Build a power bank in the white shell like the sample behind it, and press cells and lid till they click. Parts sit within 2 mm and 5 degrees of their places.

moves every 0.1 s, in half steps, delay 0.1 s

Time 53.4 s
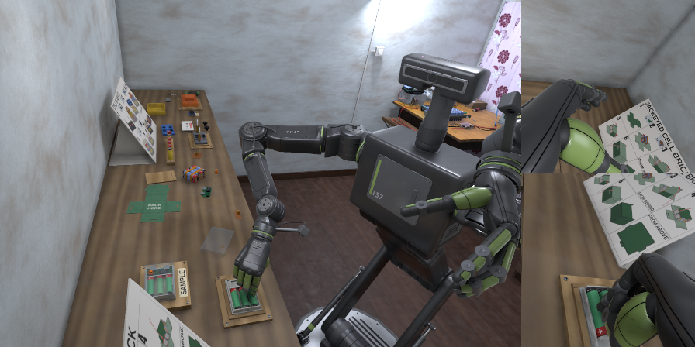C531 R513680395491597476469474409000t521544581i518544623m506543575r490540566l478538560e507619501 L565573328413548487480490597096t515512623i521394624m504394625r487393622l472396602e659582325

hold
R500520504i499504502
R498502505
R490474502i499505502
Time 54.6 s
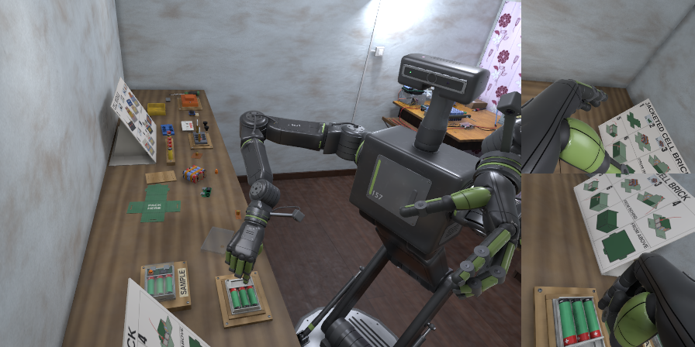C531 R508668395492597477468476408000t521544581i517548624m506543575r490540566l478538560e507610502 L565573328413548487480490597096t515512623i521394624m504394625r487393622l472396602e659582325

hold
Ri500498500
Rt500500507i499507502
Rt498492529i497526505
Rt496467542i498546502
Rt495449533i498548497l501501500
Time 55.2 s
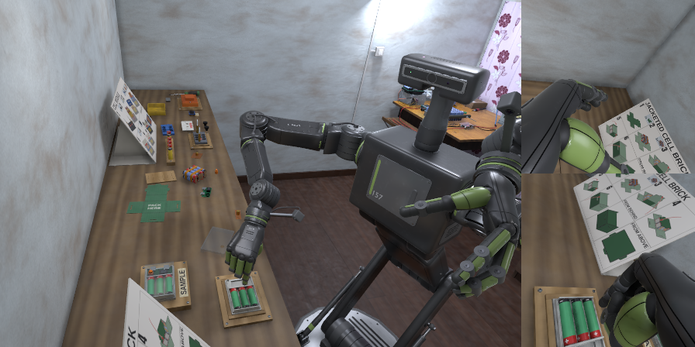C531 R508668395492597477468476408000t520544591i516557627m506543575r490540566l478538560e507610502 L565573328413548487480490597096t515512623i521394624m504394625r487393622l472396602e659582325

Rt497455514i501533495
Rt499473500
Rt500489498i501504499
hold
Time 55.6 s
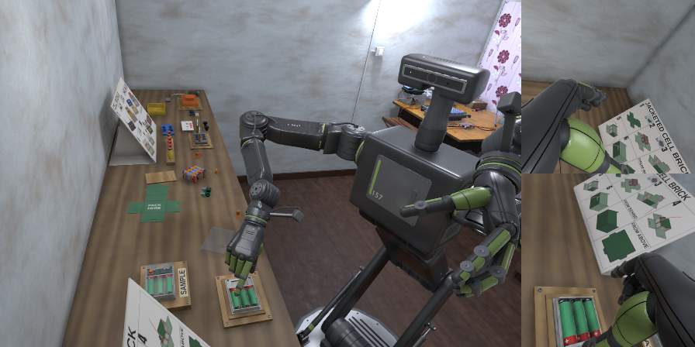C531 R508668395492597477468476408066t515493624i515605624m506543575r490540566l478539560e507610502 L565573328413548487480490597096t515512623i521394624m504394625r487393622l472396602e659582325

hold
R497496516499510498500t499516501i499490501
R492492535501520497500t499517502i499489502
R484490559500534496500t500515501i500486501
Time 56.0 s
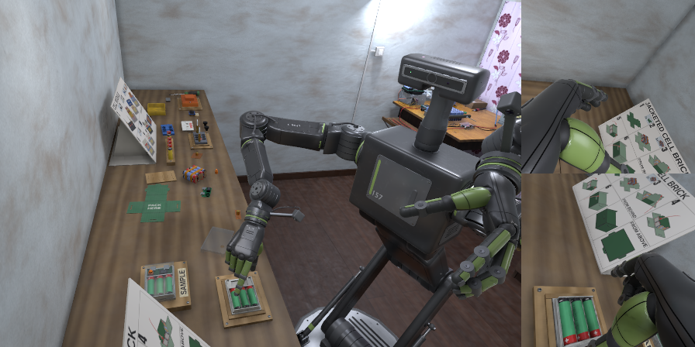C531 R508668396492597477465476409066t515492624i515602625m506543575r490540566l478539560e507610503 L565573327413548487480490597096t515512623i521394624m504394625r487393622l472396602e659582325

R479490580500548494500t500512500i500488500
R476490590499556492500t500512500i500490500
R473492595499558492500t500513500i500490500e519496557
R473494593499558492500t500511500i500489500
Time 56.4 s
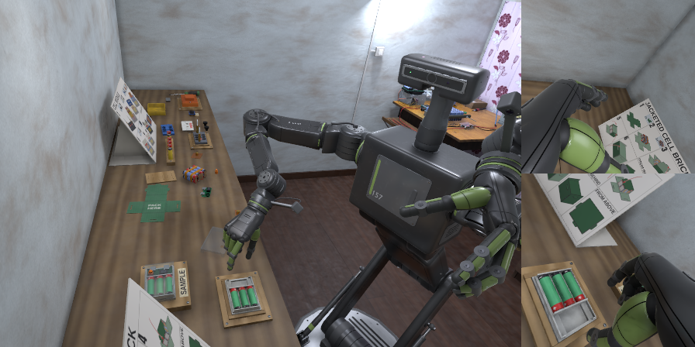C531 R503666412490598481437478426038t515512625i515586626m506543575r490540566l478539560e510612515 L565573328413548487480490597096t515512623i521394624m504394625r487393622l472396602e659582325

R473494593499558492500t500509500i500489500
R473496595499558492500t500498500i500498500
R473498595497558492500t501504499i501494499m500500499r500500499l501500499
R473498595495558493500t500503500i500494500m500501500r500501500l501500500
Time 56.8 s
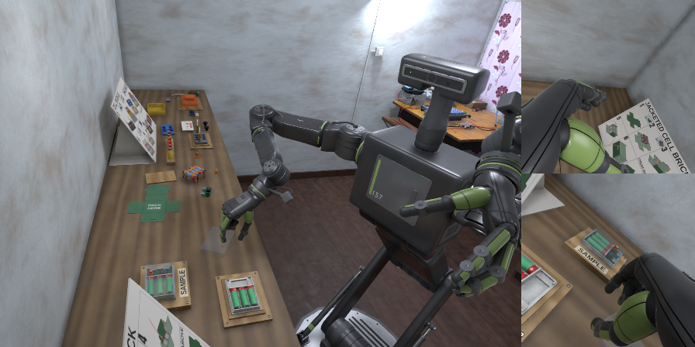C531 R497665432488598484410482460022t515522625i515575626m506543574r490540566l478539560e515612526 L565573328413548487480490597096t515512623i521394624m504394625r487393622l472396602e659582325

R475498594495558493500t500505499i500494499m500500499r500500499
R475500594495558493500t500509498i500491498m500500497r500500498l500500498
R473502595496558495500t500502500i500498500m500500501r500499500l500499500
R473502595494558496500t500505499i500495499m500500499r500500499l500500499
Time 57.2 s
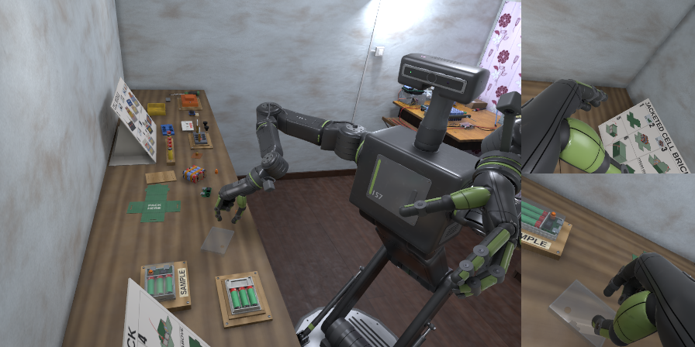C531 R491665453486598485401487504013t515527624i515567625m506543573r490540565l479539559e522612536 L565573328413548487480490597096t515512623i521394624m504394625r487393622l472396602e659582325

R475502594493558498500t500498501i500501501m500500502r500500501l500500501
R475504594493558498500t500496501i500502501
R473504595493556498500
R475504593493556498500
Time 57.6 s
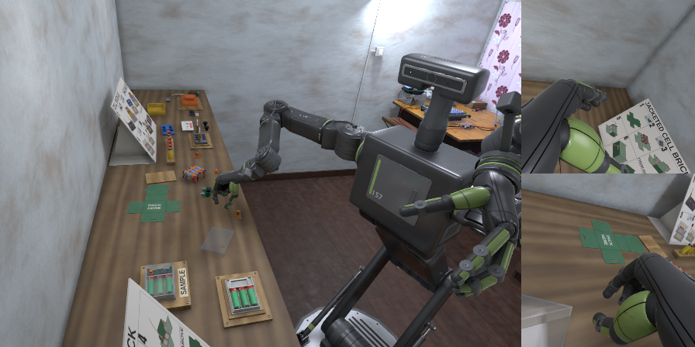C531 R485666474483598487412491546012t515528624i516567625m506543574r490540565l479539559e528612544 L565573328413548487480490597096t515512623i521394624m504394625r487393622l472396602e659582325

R475508593494558500500
R477510592494556502500
R475512594492556503500
R476514590492556503500
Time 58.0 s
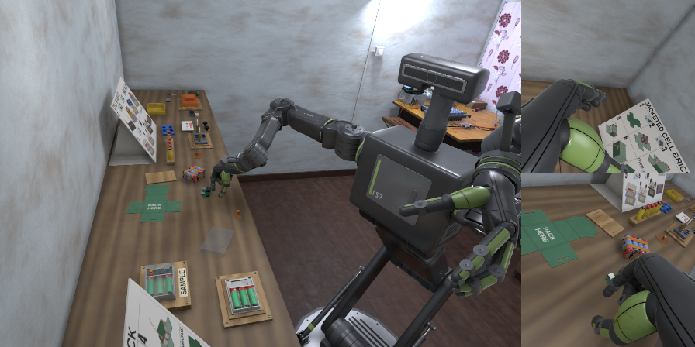C531 R479668495478597490440494580016t515525625i516568626m506543574r490540566l479539559e534612549 L565573328413548487480490597096t515512623i521394624m504394625r487393622l472396602e659582325

R476518590493558505500
R478522585496554506500
R480524578495550504500
R486520559497538503500
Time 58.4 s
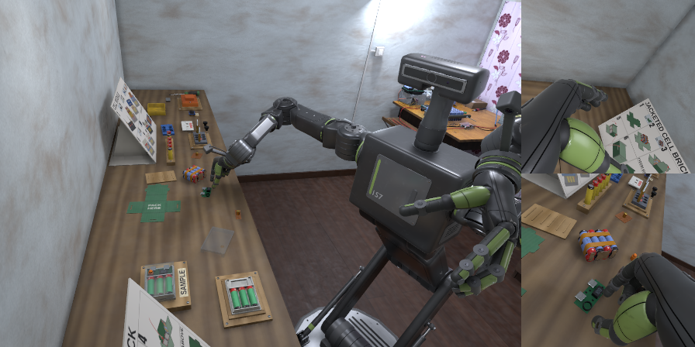C531 R473673515472596495478498598016t515525625i516568626m506543574r490540566l479539559e537611551 L565573328413548487480490597096t515512623i521394624m504394625r487393622l472396602e659582325

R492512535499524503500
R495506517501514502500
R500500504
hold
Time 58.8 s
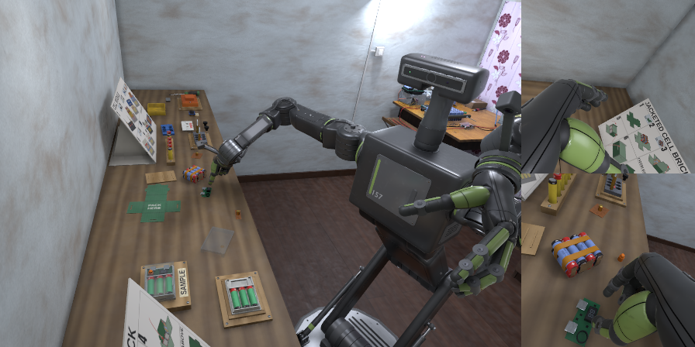C531 R470677524469595500500500600016t515525625i516568626m506543574r490540566l479539559e536612551 L564573328413548487480490597096t515512623i521394624m504394625r487393622l472396602e659582325

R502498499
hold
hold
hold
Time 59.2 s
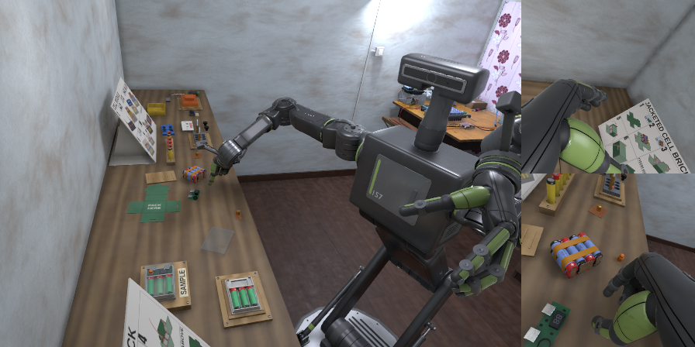C531 R470677524469595500500500600016t515525625i516568626m506543574r490540566l479539559e536612551 L565573328413548487480490597096t515512623i521394624m504394625r487393622l472396602e659582325

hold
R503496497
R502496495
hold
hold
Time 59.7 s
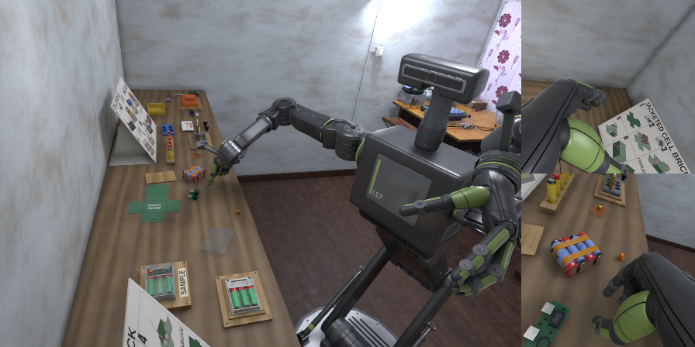C531 R470677524469595500500500600016t515525625i516568626m506543574r490540566l479539559e536612551 L565573328413548487480490597096t515512623i521394624m504394625r487393622l472396602e659582325

hold
R486502492
R470508483498502501500
R454514474500504500500
R446518471500504500500
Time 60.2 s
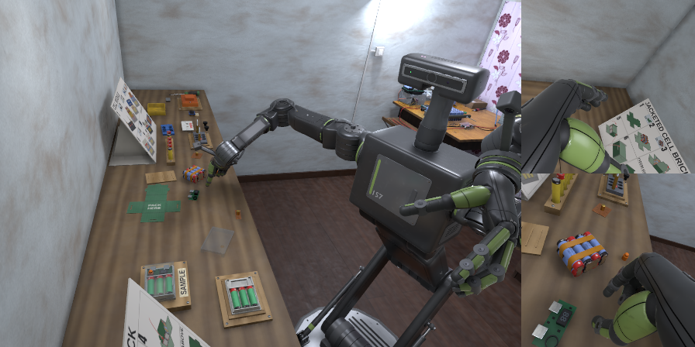C531 R467678522469595500500500600016t515525625i516568626m506543574r490540566l479539559e533612548 L565573328413548487480490597096t515512623i521394624m504394625r487393622l472396602e659582325

R457528476
R474534486
R490526495501500502500
R500514500t500506500i500494500
